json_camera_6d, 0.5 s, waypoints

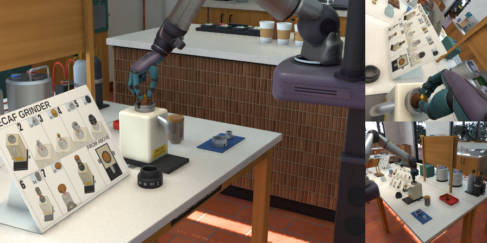R -119 -84 1784, 0 95 31, -93 12 -35, 12, tips 15 32 124, 24 59 125, 6 59 125, -10 41 57, -21 41 52. Base. Camera 675, 1 -95 -30
{"arm": {"position": [-0.119, -0.084, 1.784], "rotation": [0.368, 0.291, -0.883, -0.930, 0.115, -0.350], "gripper": 0.012, "thumb": [0.015, 0.032, 0.124], "index": [0.024, 0.059, 0.125], "middle": [0.006, 0.059, 0.125], "ring": [-0.010, 0.041, 0.057], "little": [-0.021, 0.041, 0.052]}, "base": [0.000, 0.000, 0.000]}

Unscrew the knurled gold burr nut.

{"arm": {"position": [-0.119, -0.083, 1.784], "rotation": [1.000, 0.004, -0.001, -0.002, 0.308, -0.951], "gripper": 0.000, "thumb": [0.016, 0.046, 0.120], "index": [0.023, 0.053, 0.123], "middle": [0.006, 0.054, 0.123], "ring": [-0.011, 0.043, 0.056], "little": [-0.021, 0.042, 0.051]}, "base": [0.000, 0.000, 0.000]}
